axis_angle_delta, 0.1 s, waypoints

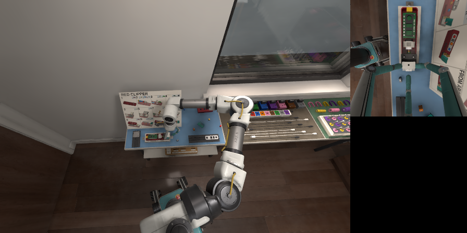R 479 -146 56, 1 4 -100, 66 -75 -3, 37, tips 0 -27 199, 23 14 200, -18 10 198. Base. Head -22 60. Camera 101 -34 1010, 46 -19 -87, -38 -92 0

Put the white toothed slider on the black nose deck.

position: 0.1 0.0 -0.8; rotation: -0.98 -0.10 -0.16 0.2; gripper: 2.2; thumb: 0.0 0.4 -0.1; index: -0.4 -0.5 -0.1; middle: 0.0 0.1 0.0
base: 0.0 0.0 0.0
head: 0.5 0.1
